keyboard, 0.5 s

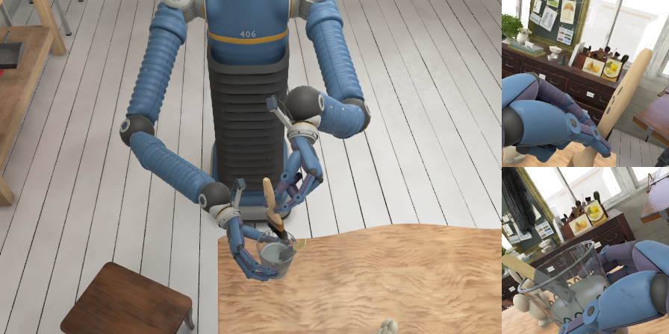R 58 994 555, 91 21 -35, -33 -13 -94, 82, tips 14 -7 144, 22 92 142, 6 89 142, -10 86 138. L 39 746 534, -61 47 -64, -66 14 74, 2, tips 17 -29 145, 15 -55 142, 6 -37 68, -10 -35 58. Camera 2014, -1 76 65, 100 1 0

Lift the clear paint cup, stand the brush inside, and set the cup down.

R> x15 L> a3 f17 w3 k1 e4 x2
